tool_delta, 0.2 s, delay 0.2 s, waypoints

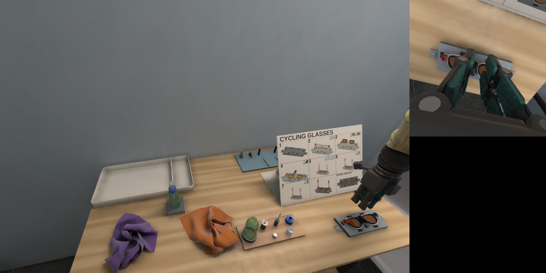R 598 583 389, 1 100 -4, 98 0 20, 20. Base. Camera 677, 0 59 81, 100 0 0

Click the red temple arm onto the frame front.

R504500447500500500500 B500500500
